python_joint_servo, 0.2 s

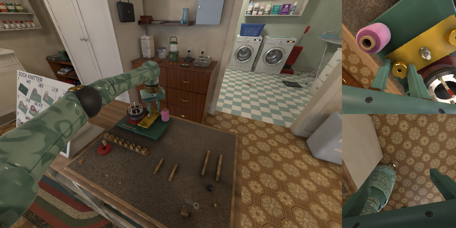R joints 145 76 -108 119 158 -132 93, 402 -363 233, -1 0 -100, 0 -100 0, 110. L joints 98 33 -80 48 118 -112 -85, 666 343 72, 0 0 -100, -69 72 0, 32. Torso joints 222. Base. Camera 198 36 469, 73 33 -60, 41 -91 0
right.servo_j([2.526, 1.324, -1.889, 2.085, 2.761, -2.302, 1.623])
right.gripper.move(0.110)
left.servo_j([1.702, 0.576, -1.398, 0.843, 2.062, -1.949, -1.485])
left.gripper.move(0.032)
torso.move(0.222)
base.move(0.000, 0.000, 0.000)

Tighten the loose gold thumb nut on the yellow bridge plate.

right.servo_j([2.524, 1.324, -1.889, 2.085, 2.758, -2.300, 1.621])
left.servo_j([1.723, 0.579, -1.454, 0.842, 2.091, -1.922, -1.000])
